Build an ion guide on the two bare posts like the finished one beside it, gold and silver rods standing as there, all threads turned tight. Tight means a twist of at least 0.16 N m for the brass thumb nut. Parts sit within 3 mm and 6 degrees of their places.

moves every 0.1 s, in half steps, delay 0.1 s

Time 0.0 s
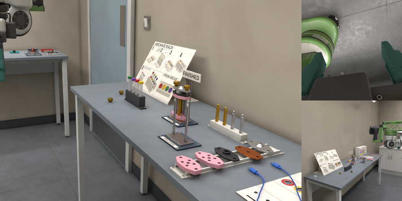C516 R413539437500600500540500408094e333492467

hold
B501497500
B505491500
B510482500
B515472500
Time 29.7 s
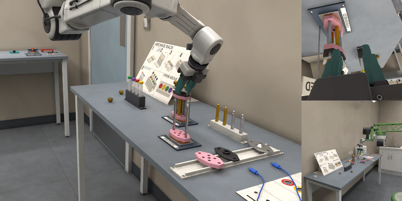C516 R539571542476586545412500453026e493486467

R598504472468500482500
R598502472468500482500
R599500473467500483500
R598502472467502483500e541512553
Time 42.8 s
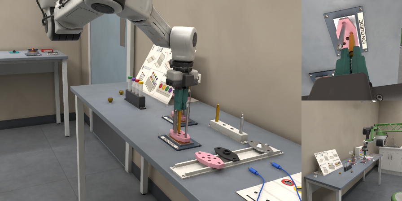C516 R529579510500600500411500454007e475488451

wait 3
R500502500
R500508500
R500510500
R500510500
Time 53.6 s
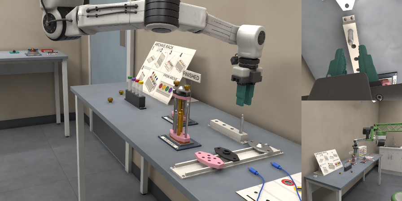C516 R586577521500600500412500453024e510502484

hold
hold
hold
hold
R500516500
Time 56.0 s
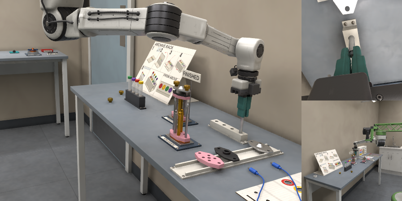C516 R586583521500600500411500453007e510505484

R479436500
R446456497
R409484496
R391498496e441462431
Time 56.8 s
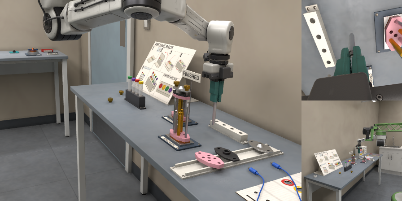C516 R554574519501600500412500453007e491490463

R402508471e434478451
R425514470e447488463
R451518477
R475520489
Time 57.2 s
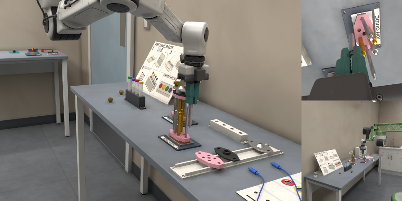C516 R536576514500600500411500453007e480487455

R493516496
R500508500
hold
R500500500
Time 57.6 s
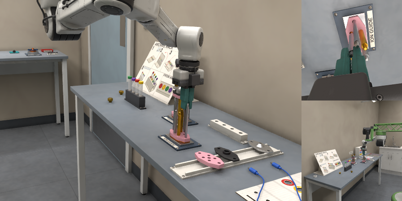C516 R534579513500600500411500453007e480489454

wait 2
R500500500
R500506500
R500510500
R499510501
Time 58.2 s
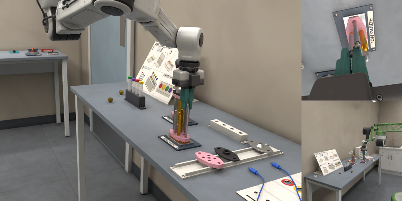C516 R534580513500600500412500453007e480490454

R499510501
R500510500
R500510500
R500508500
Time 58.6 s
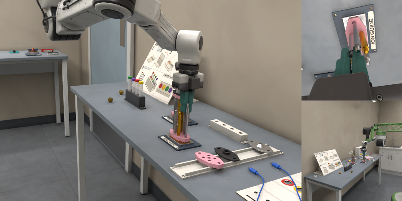C516 R534582513500600500412500453007e480491454

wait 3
R500500500500500500510
R500500500500500500508
hold
hold
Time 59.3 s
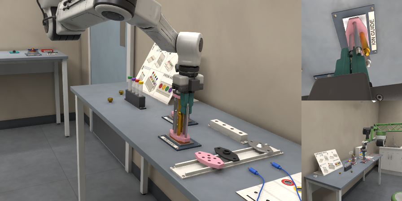C516 R534583513500600500412500453007e481492454

hold
hold
hold
hold
R503474503
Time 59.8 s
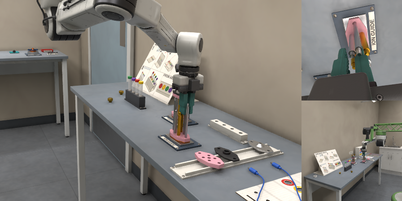C516 R534583513500600500412500453015e481492454

R509448505
R528426514e505454518
R546420514500500500540e516454527
R550442489500496500540e509474516
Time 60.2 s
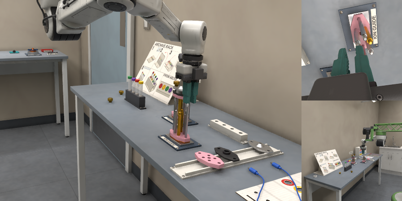C516 R540569515500600500411500454015e482484457

R544478454500492500540e497500497
R529518426500492500540e483522480
R514546413500492500540e476536470
R505558405500492500540e468540466
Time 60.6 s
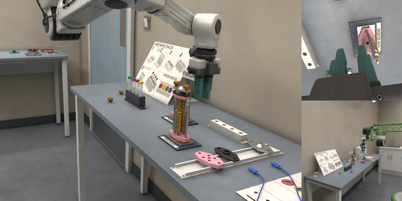C516 R546571502500600500414500449031e479487454

R505558405500490500500e469538469
R505558405500490500500e473542473
R505560408499492499500e478542477
R505558410499492499500e479538481
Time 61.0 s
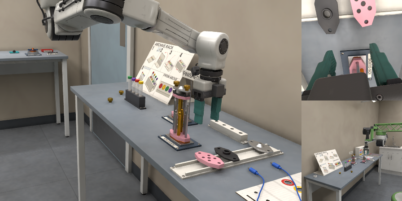C516 R548584482500600500418500443062e474496448

R504556420500492500500
R503552446500494500500
R501546472
R501534490
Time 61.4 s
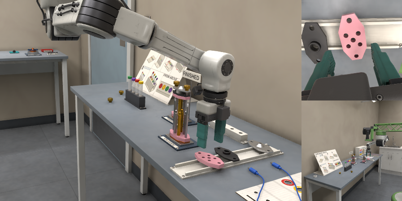C516 R549595470500600500420500439062e472504446

R499522499
R500508500
hold
hold
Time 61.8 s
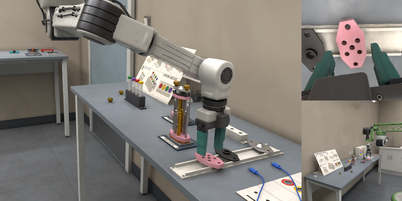C516 R549598469500600500420500439062e472506446

hold
R500514500
R500530500
R499538501
R497532500500500500460e506514503
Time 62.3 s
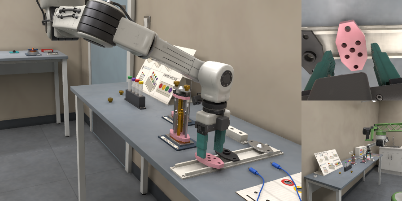C516 R549602469500600500420500440062e473510446

R500520500500500500460
R500510500499500499460
hold
R500500500500500500500
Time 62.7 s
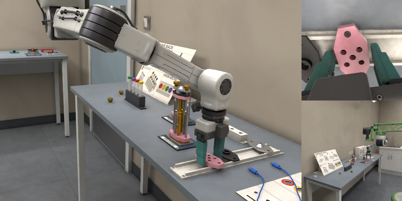C516 R548606469500600500420500440061e473511447

R500498500500500500460
R500498500500500500460
R500498500500500500490
R500500500500500500490
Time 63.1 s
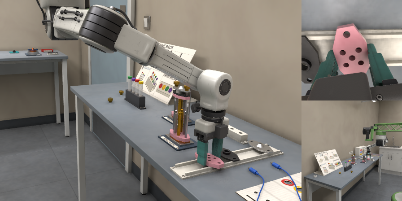C516 R549606469500600500420500440050e474511447

R500498500500500500490
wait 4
R500474500
R500444500
R500414500
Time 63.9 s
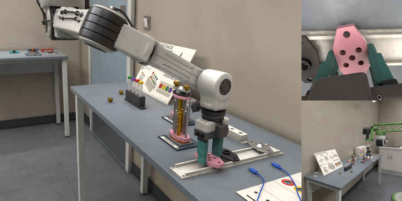C516 R549602469500600500420500440050e473508446

R499398501e483434498
R495390509e485426502
R490392523501502501500e485430505
R481406548501504501500e489436509
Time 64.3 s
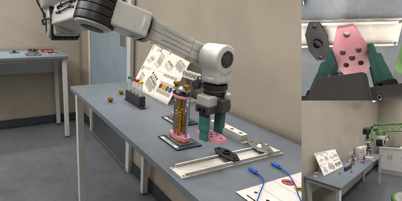C516 R548581471500600500420500440050e469494446

R474424568500508500500e491444510
R467450588500510500500e498458511
R461472597500510500500
R459488603501510501500e512502505
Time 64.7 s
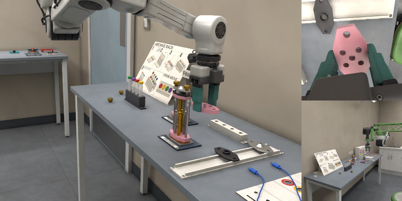C516 R542568486500600500417500444050e468484449

R459492603501510501500e517512505
R462494600500510500500e526502513
R464494594500510500500e531492520
R473506569e526498516
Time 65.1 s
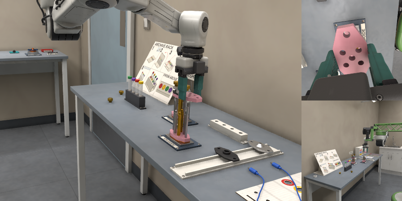C516 R533566507500600499413500451050e473484451

R483518543501504501500e520506510
R493520520e513512504
R499514507e506508500
R500508500e501504499
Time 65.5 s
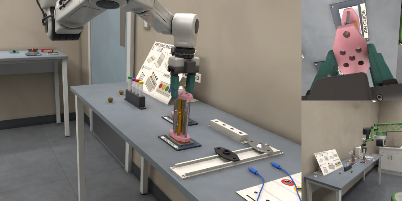C516 R530569515500600500412500453050e476486453

hold
hold
hold
R500500497
R500504494
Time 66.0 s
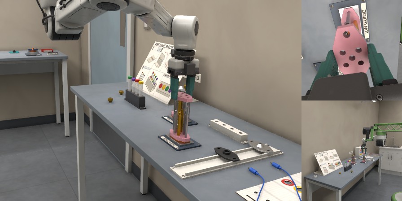C516 R530570515500600500412500453050e476486453

R500508494500502500500
R500508497
R500510500
R500510500
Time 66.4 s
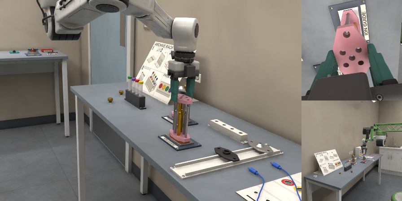C516 R530572514500600500411500454050e476488452

R500510500
R500510500
R500510500
R500510500
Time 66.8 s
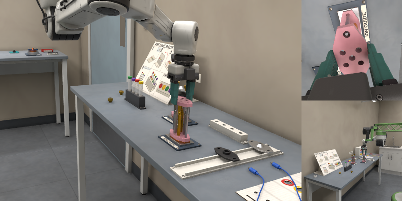C516 R530575514500600500411500454050e477490452

R500510500
R500510500
R500510500
R500510500
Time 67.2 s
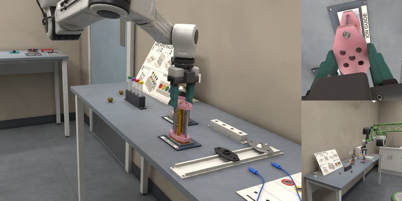C516 R530577514500600500411500454050e478491452

R500510500
R500510500
R500510500
R500510500
